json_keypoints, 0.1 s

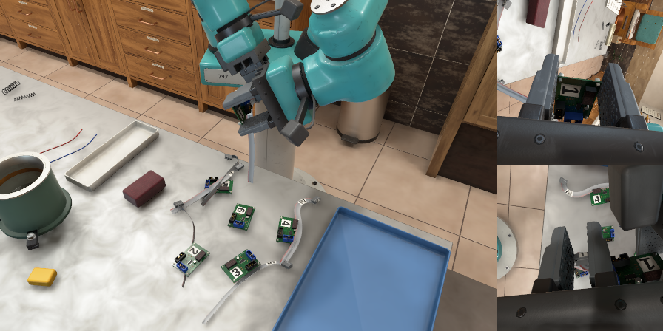R 630 31 1051, 24 52 -82, 97 -7 24, 16. L 707 0 1051, 6 -87 -48, -13 -49 86, 39. Camera 1184 95 1395, -72 -13 -68, -16 99 -1
{"right": {"points": [601.0, -31.5, 1149.4, 612.0, 31.9, 1046.5, 647.2, 29.3, 1055.1]}, "left": {"points": [700.1, 104.4, 1108.5, 703.2, -14.7, 1075.9, 711.1, 14.0, 1025.1]}}

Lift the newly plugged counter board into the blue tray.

{"right": {"points": [605.5, -29.6, 1145.2, 629.3, 35.0, 1045.9, 655.4, 31.8, 1053.9]}, "left": {"points": [700.1, 104.5, 1108.4, 704.0, -11.5, 1070.2, 710.2, 10.9, 1030.5]}}
